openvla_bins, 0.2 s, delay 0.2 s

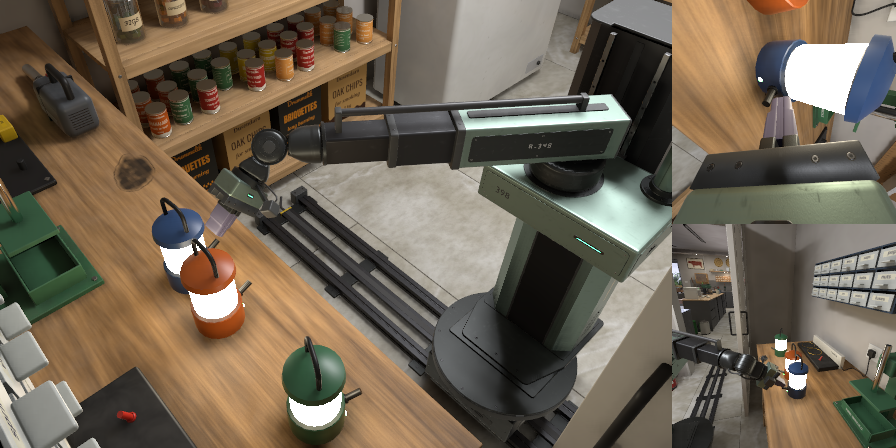R -229 4 1077, -57 82 7, -46 -25 -86, 0. Camera 1751, -1 -70 -72

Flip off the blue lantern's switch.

129 133 135 140 137 118 1
